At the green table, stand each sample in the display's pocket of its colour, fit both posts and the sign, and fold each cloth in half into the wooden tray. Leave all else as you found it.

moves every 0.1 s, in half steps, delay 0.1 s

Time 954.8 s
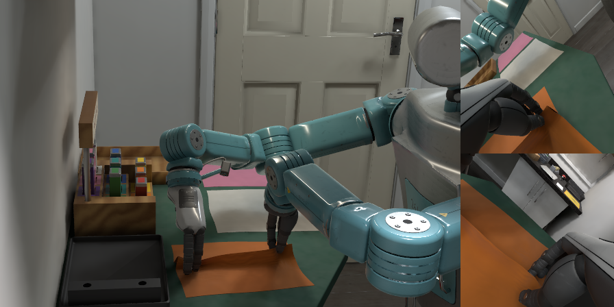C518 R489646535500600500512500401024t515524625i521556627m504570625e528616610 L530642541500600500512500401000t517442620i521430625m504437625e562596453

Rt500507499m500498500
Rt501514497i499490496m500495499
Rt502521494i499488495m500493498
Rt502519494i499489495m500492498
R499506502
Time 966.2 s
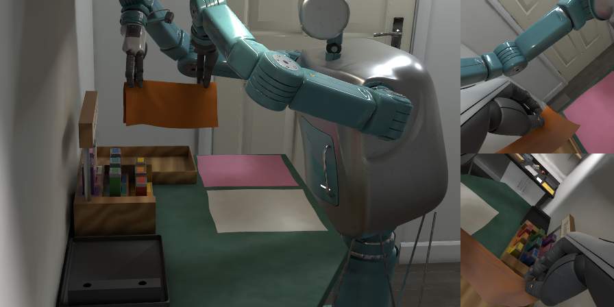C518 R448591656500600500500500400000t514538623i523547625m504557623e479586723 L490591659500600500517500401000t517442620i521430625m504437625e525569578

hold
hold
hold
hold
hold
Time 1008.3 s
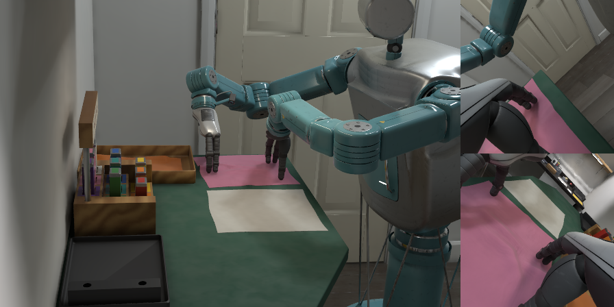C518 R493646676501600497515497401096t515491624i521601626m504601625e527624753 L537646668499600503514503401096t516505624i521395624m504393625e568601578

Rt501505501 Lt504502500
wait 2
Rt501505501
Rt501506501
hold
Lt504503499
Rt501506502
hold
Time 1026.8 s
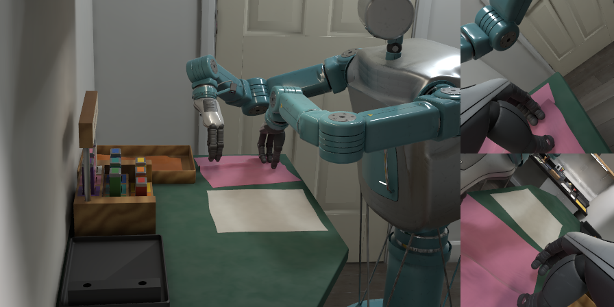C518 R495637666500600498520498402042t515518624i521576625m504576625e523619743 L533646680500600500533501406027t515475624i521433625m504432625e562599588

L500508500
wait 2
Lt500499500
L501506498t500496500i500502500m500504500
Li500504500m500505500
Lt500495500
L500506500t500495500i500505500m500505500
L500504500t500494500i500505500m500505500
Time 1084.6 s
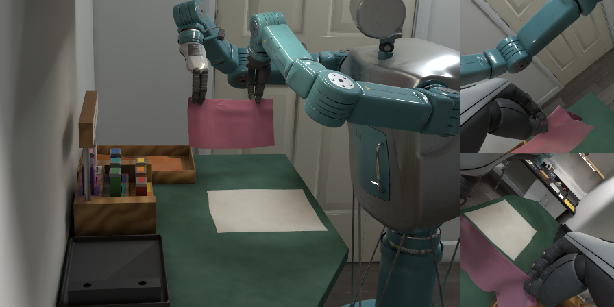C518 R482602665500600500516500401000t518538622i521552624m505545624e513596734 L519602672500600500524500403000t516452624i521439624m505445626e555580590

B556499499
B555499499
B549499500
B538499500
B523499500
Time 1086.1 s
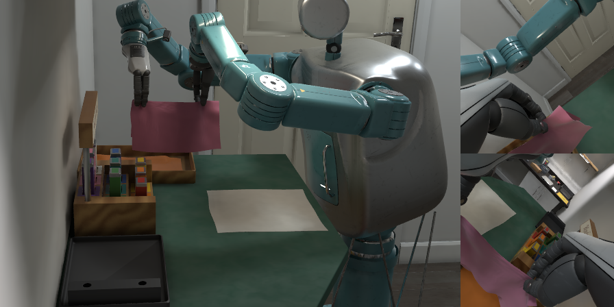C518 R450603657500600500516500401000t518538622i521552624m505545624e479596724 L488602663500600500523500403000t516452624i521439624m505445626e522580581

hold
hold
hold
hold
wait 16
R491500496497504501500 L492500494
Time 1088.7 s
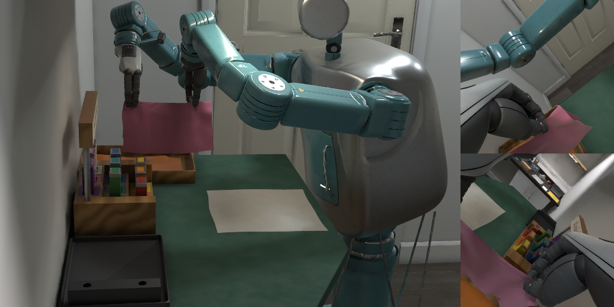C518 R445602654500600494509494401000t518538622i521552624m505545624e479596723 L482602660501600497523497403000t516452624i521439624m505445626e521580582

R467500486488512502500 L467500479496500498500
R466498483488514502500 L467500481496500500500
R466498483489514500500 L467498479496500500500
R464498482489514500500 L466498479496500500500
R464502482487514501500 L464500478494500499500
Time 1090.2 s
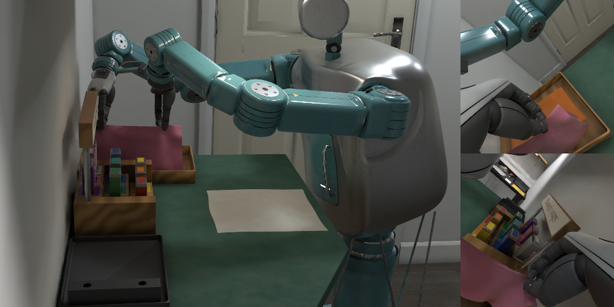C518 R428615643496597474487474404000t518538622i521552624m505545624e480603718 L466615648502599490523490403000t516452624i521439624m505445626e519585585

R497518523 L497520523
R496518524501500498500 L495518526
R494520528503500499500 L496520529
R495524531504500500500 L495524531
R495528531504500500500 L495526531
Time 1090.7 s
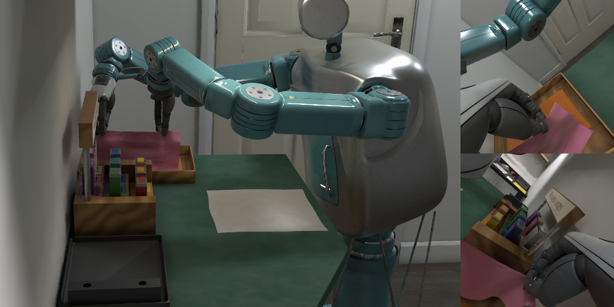C518 R427620649497597476487475404000t518538622i521552624m505545624e480608723 L465620654502599490522490403000t516452624i521439624m505445626e517588589

R495528533504500500500 L495528531
R495528531505500498500 L497530533500500500500
R495530533505500498500 L497530533
R495530531504500500500 L495530533
R495530531504500500500 L495530531e494506524
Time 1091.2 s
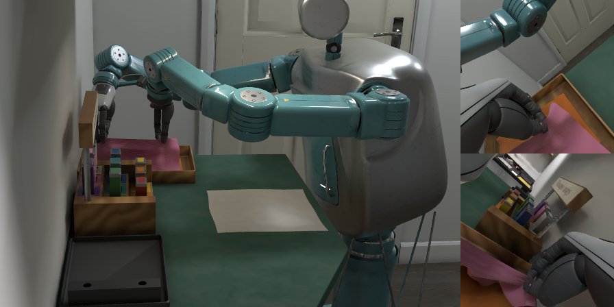C518 R425628658497598480487480403000t518538622i521552624m505545624e481611728 L464628663502599490523490403000t516452624i521439624m505445626e515591595

R495530531504500500500 L495530531e495498522
R496528529504500500500 L496528529e496492520
R497528527504500500500 L494528528e497492523
R495530526504500500500 L496530529e496496524
R495536526 L496534529e498506525
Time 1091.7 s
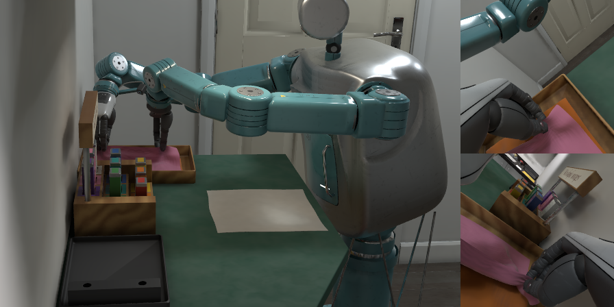C518 R424636666497599484487483402000t518538622i521552624m505545624e482615733 L462636671502599490523490403000t516452624i521439624m505445626e514591601

R496530524504500500500 L497528523
R497516518504500500500 L497518518
R499508513505500498500 L498510514
R497506512 L499506513
hold
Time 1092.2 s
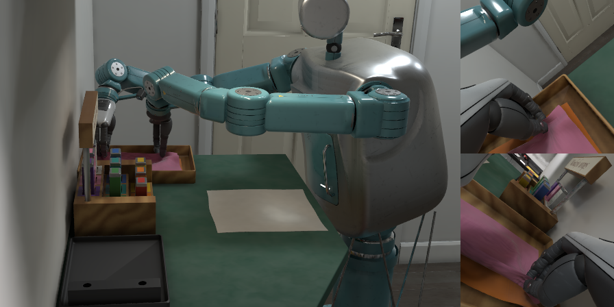C518 R424641671498599487486487402000t518538622i521552624m505545624e483617735 L462641676502599490522490403000t516452624i521439624m505445626e514593607

R501500503502500501500
hold
hold
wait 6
Rt499508497i499496498m499500499 Lt501489495i500505498m500504497
Rt498495501i500509501m499513501 Lt500508500i500496500m499492499
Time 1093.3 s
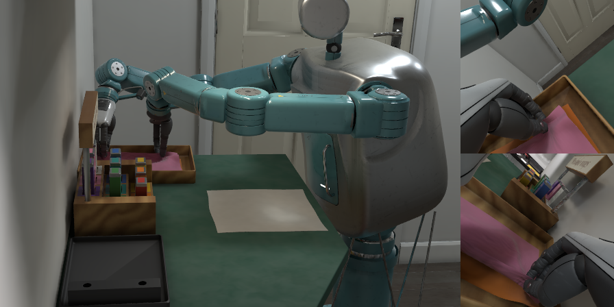C518 R424642672498599488486488402000t518538622i521552624m505545624e483616736 L462641677502599490523490403000t516452624i521439624m505445626e514593608

Rt498483502i500520502m499523502 Lt500521501i500488501m500484500
Rt498479502i501522502m500525501 Lt499527501i500486501m500485500
Rt499484501m500516500 Lt499524501m500486501
Rm500510500 Lt499513500
Rm500505500 Lm500496500
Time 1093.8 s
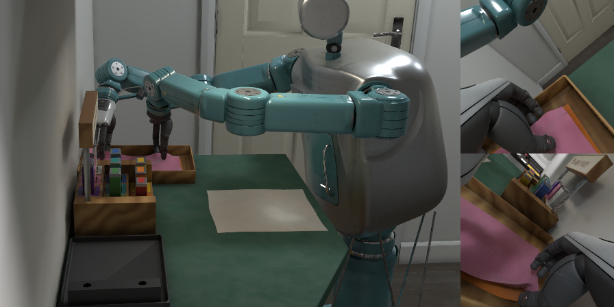C518 R424642672498599488486488402039t515520624i521575626m504571625e483616736 L462641677502599490523490403037t515478625i521425625m504428625e514593608

Lm500497500
Lm500496500
hold
L499498502m500496500
hold
R500498500 Lm500497500
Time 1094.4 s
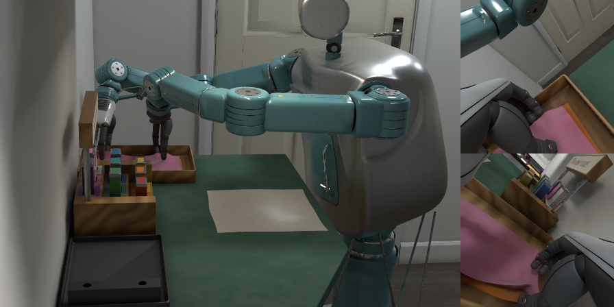C518 R424642672498599488486488402043t515518624i521576626m504575625e483616736 L462641677502599490523490403042t515482625i521425625m504425625e514593607

R500496500 L500496500
R500494500 L500494500m500497501
R500492500 L500492500
R500488500 L500490500
R500484500 L500486500m500501500
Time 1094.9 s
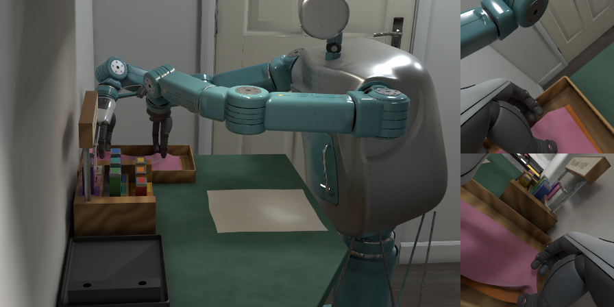C518 R424640672498599488486488402043t515518624i521576626m504575625e483616736 L462640677502599490523490403043t515482625i521425625m504422626e514592608

R498480499 L500482500m500502500
R500478500 L500478500
R509476495500498500500 L509474495
R518472488503492499500e496484500 L523472488502502501500
R525470482504490500500 L531470483504502502500
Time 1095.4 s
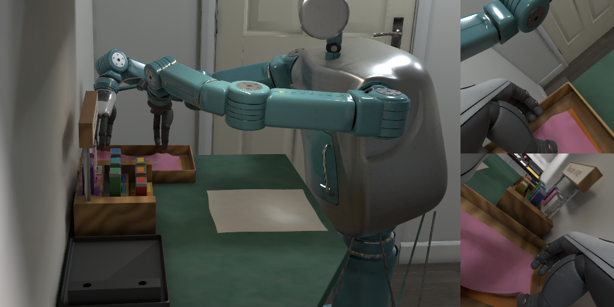C518 R425635671498599488488488401043t515518624i521576626m504575625e482614735 L463634676502599490522490403042t515482625i521425625m504424626e514590607

R528470480504490500500 L532470481504502500500
R530472480504490500500 L532472481503502499500
R533476479503490499500 L534476482503502499500e512484457
R534480477503490499500 L537480481504502500500
R534482477504490500500 L539482480
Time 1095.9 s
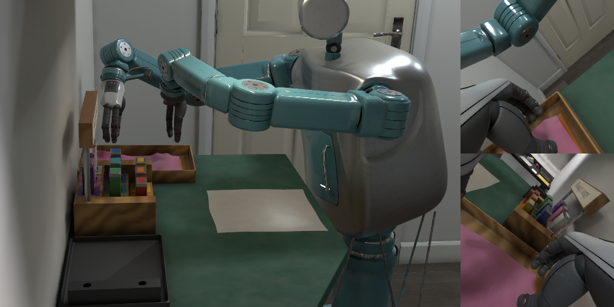C518 R433627666499600492497492400043t515518624i521576626m504575625e481610734 L472627672501600493521493402042t515482625i521425625m504424626e516586595

R536486476504490500500 L539486480503502499500
R536488476503492499500 L539488480503502499500
R536488476503492499500 L540490478503502499500
R536488476503492499500 L540488478503502499500
R536488476503492499500 L540488478503502499500
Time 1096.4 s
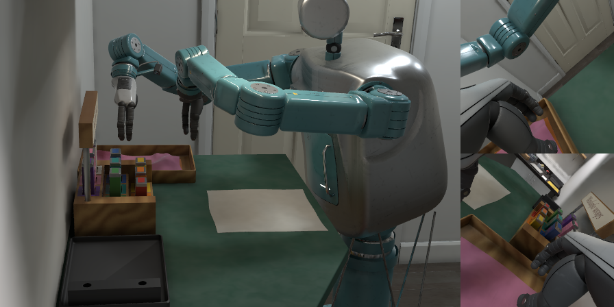C518 R442623660500600495505495400043t515518624i521576626m504575625e481610732 L482623666501600496519496402042t515482625i521425625m504424626e519585584

R536490476504492500500 L539488480503502499500
R536490476504492500500 L539490480503502499500e519492465
R536490476503492499500 L540490478502502501500
R536488476503490499500 L542490479502502501500
R536488476503492499500 L539490480503502499500
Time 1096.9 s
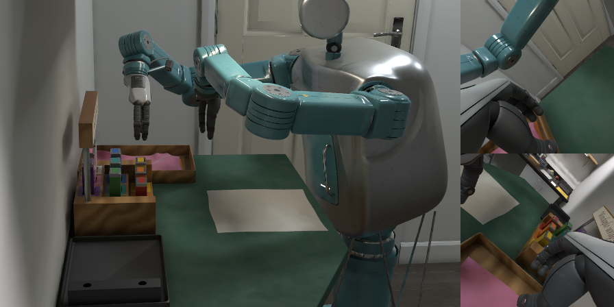C518 R452621654500600498513498401043t515518624i521576626m504575625e481609728 L493620660500600498518498402042t515482625i521425625m504424626e524583574

R527492483502494501500 L528492486503502499500
hold
L503500499
hold
Rt500502500i500498500m500499500
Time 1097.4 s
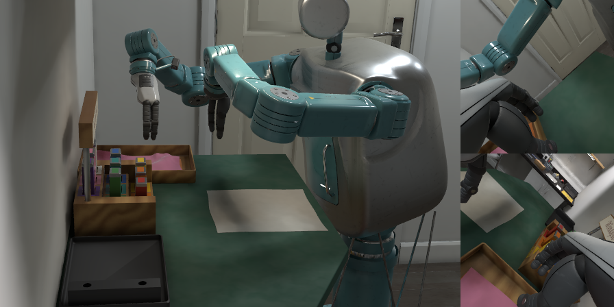C518 R456619651500600500516500401043t515518624i521576626m504575625e481609726 L498619658500600500517500401042t515482625i521425625m504424626e527583569

R491502505502508501500t500506500i500494500m500495500
R480508511506518502500
R474510515509524504500i500494500m500495500
R473512517509524504500t500503500i500494500m500495500
R473510517507524503500t500503500i500494500m500495500
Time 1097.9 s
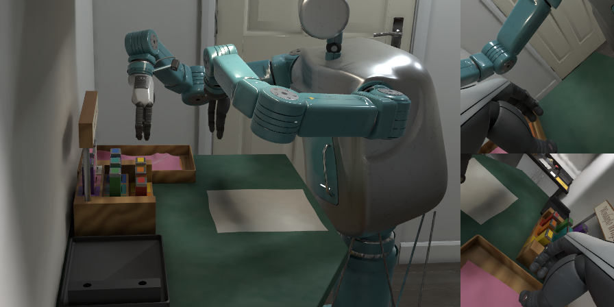C518 R452621654499600504503505400031t515523624i521569626m504570625e481608727 L498619658500600500517500401042t515482625i521425625m504424626e527583569

R473512517507524505500t500503500i500494500m500495500
R473512517508524506500t500504500i500494500m500495500
R473512517509524504500t500504500i500494500m500495500
R471510516509524504500i500494500m500495500
R471512516508524506500t500504500m500495499
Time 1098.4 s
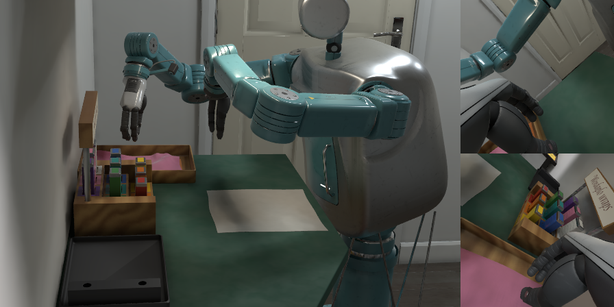C518 R445624658497599512481512403017t515528624i521559626m504562626e480608729 L498619658500600500517500401042t515482625i521425625m504424626e527583569

R471512516508526506500t500504500m500495499
R471510516507526503500t500504500m500496500
R473510517507524503500t500504500
R473512517508524506500t500504500
R471512518508524506500t500504500
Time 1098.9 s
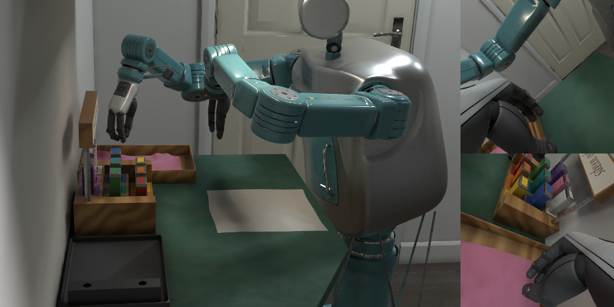C518 R437627663497598521458517411007t516534624i521556626m504556625e480607730 L498619658500600500517500401042t515482625i521425625m504424626e527583569

R471512518509524504500i499497499m500499500
R471514518507522503500t499500500i500499500m500501500
R470518520507520505500t499501500m500501500
R470520520505514504500i500501500
R472522520504510502500
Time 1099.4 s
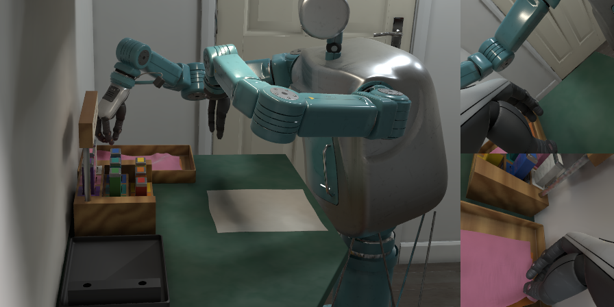C518 R429631669498596528440521423004t515537624i521555626m504556625e480606729 L498619658500600500517500401042t515482625i521425625m504424626e527583569

R474524519t500501500
R474526519
R481524518
R492520514
R498516510
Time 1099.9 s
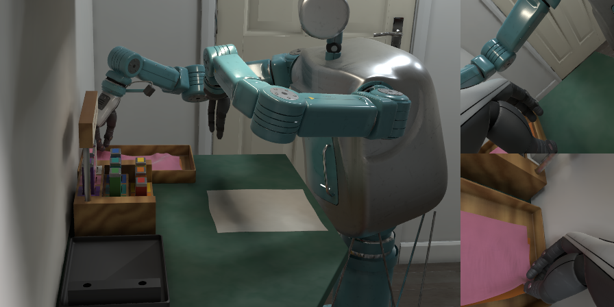C518 R423637674499596529438522425003t515538624i521556625m504556625e481608730 L498619658500600500517500401042t515482625i521425625m504424626e527583569

R499516508e500504515
R498516510e500504515
R498514510
R499512508
R499510506
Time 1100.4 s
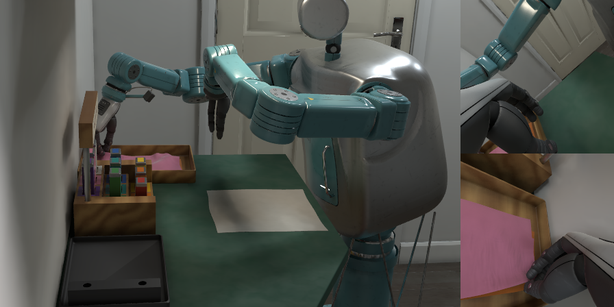C518 R423641676499596529438522425003t515538624i521556625m504556625e481609734 L498619658500600500517500401042t515482625i521425625m504424626e527584569

R500506504
R500504504
hold
hold
hold
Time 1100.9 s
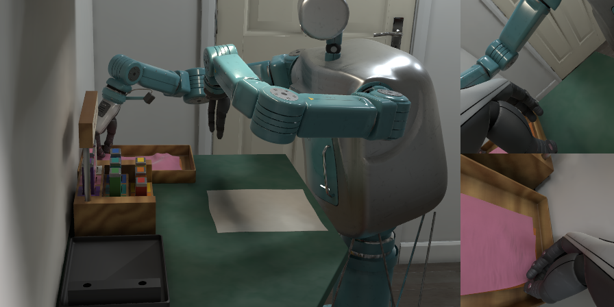C518 R423642677499596529438522425003t515538624i521556625m504556625e481610735 L498619658500600500517500401042t515482625i521425625m504424626e527584569

R501496498
R500492496
R502486490
R502482486
R503484477
R505490469
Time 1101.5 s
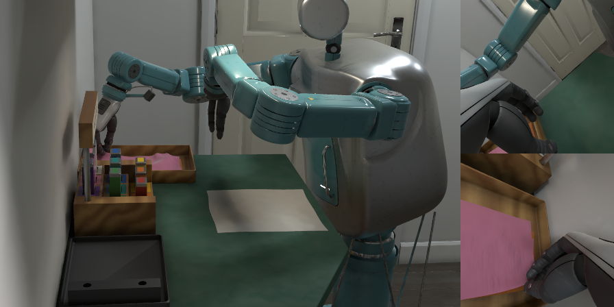C518 R423640675499596529438522425003t515538624i521556625m504556625e481609733 L498619658500600500517500401042t515482625i521425625m504424626e527584569

R505498467
R503506467
R503512473
R502514479
R501514487
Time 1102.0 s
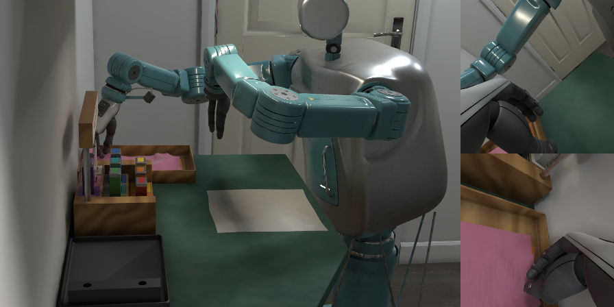C518 R424640667499596529438522425003t515538624i521556625m504556625e480608726 L498619658500600500517500401042t515482625i521425625m504424626e527584569

R501512492
hold
hold
hold
R500502500
hold
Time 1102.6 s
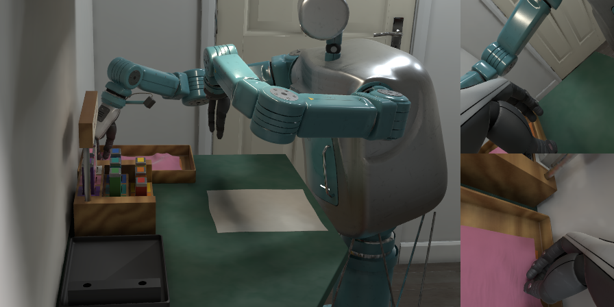C518 R424642665499596529438522425003t515538624i521556625m504556625e481609725 L498619658500600500517500401042t515482625i521425625m504424626e527584569

R500502500
R500502500
R500504500
hold
R500502500
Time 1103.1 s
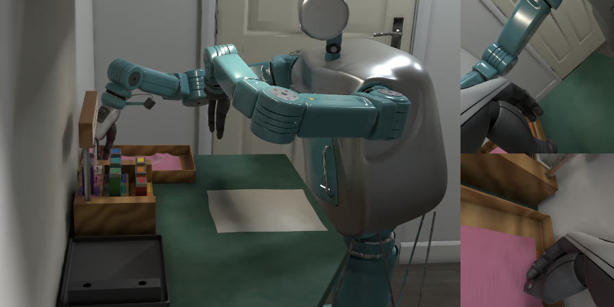C518 R424643665499596529438522425003t515538624i521556625m504556625e481610725 L498619658500600500517500401042t515482625i521425625m504424626e527584569

R500502500
hold
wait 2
R499500502
R500500504
R499500506
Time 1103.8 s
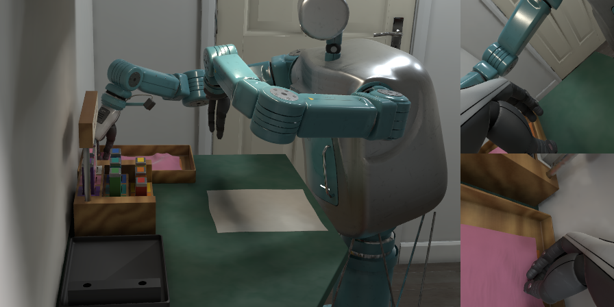C518 R424643665499596529438522425003t515538624i521556625m504556625e481610725 L498619658500600500517500401042t515482625i521425625m504424626e527584569

R499500506
R499500508
R499500508
R498500510
R498500510
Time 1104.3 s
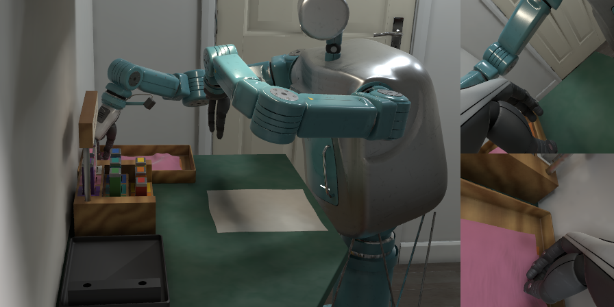C518 R424643667499596529438522425003t515538624i521556625m504556625e481610727 L498619658500600500517500401042t515482625i521425625m504424626e527584569

R498500510
R499500508
R499500506
R499500506
hold
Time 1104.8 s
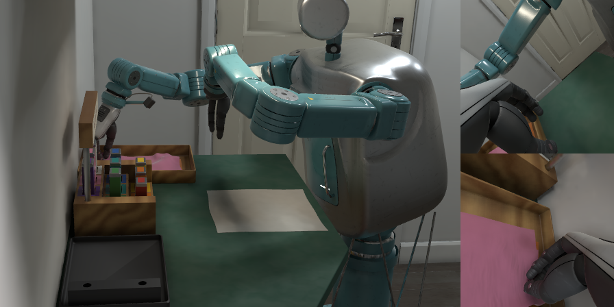C518 R424643670499596529438522425003t515538624i521556625m504556625e481610729 L498619658500600500517500401042t515482625i521425625m504424626e527584569

hold
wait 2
R500502500
R500504500
hold
R500504500
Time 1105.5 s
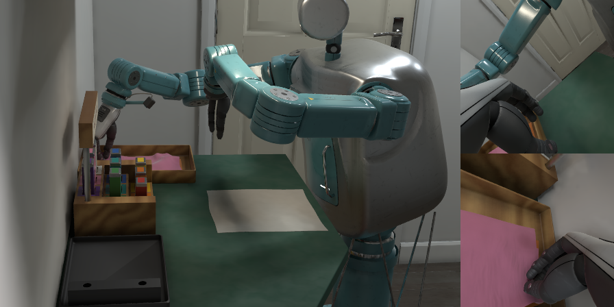C518 R424644670499596529438522425003t515538624i521556625m504556625e481611729 L498619658500600500517500401042t515482625i521425625m504424626e527584569

hold
R499504502
hold
Ri500501500
R500504500
Ri501502501
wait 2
R501504503i500503501
hold
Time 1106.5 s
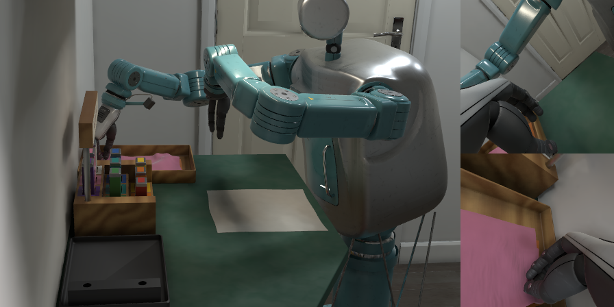C518 R424644670499596529438522425003t515538624i521555625m504556625e481611729 L498619658500600500517500401042t515482625i521425625m504424626e527584569

R501504503
R500504504
R499504506
R499504508
hold
R499504506
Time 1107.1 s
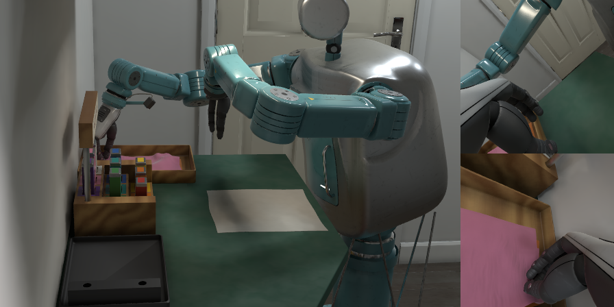C518 R424644671499596529438522424003t515538624i521556625m504556625e481611730 L498619658500600500517500401042t515482625i521425625m504424626e527584569

hold
Ri500503500
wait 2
R499504502i500502501
hold
R500504500
R499504497
R500504496
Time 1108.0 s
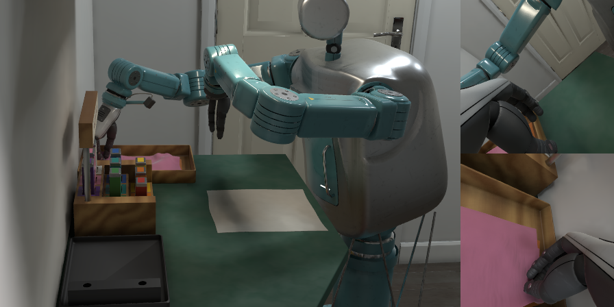C518 R424644672499596529438522424004t515538624i521556625m504556625e481611731 L498619658500600500517500401042t515482625i521425625m504424626e527584569

R501504494i500502501
R502504490
R503502488i501503501
R503502488
R501502487
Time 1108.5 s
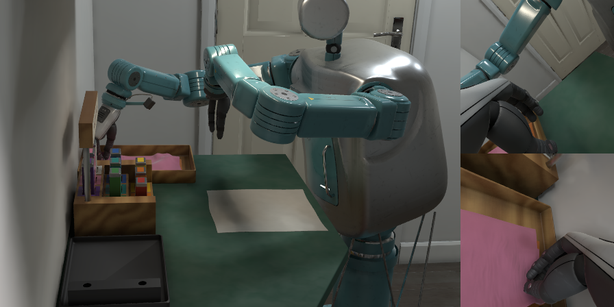C518 R424644670499596529438522425003t515538624i521555625m504556625e481611729 L498619658500600500517500401042t515482625i521425625m504424626e527584569

R501504487i501504502
R501504487
R503502488
R502504490i500505501
R501504492
